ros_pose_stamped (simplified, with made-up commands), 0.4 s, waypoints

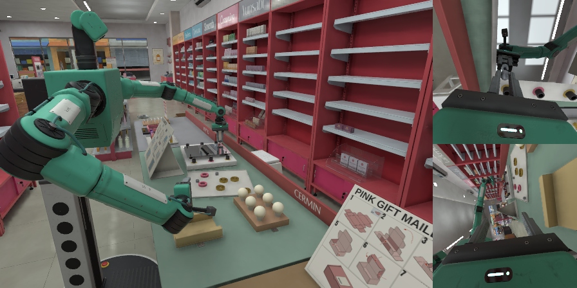R 412 -350 183, 22 96 -16, 0 -16 -99, 74. L 701 547 85, 0 0 -100, -100 4 0, 19. Base. Camera 371 -1176 618, 16 94 -30, 98 -18 -2
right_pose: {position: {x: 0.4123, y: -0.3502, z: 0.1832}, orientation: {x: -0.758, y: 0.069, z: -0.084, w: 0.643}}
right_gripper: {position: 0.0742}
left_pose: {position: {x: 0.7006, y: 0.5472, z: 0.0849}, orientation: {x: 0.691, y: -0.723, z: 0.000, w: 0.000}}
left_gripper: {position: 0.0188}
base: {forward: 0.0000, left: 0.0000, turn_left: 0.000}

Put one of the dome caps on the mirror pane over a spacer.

right_pose: {position: {x: 0.4123, y: -0.3503, z: 0.1832}, orientation: {x: -0.759, y: 0.068, z: -0.084, w: 0.642}}
left_pose: {position: {x: 0.6990, y: 0.5460, z: 0.0819}, orientation: {x: 0.691, y: -0.723, z: 0.000, w: 0.000}}
left_gripper: {position: 0.0000}
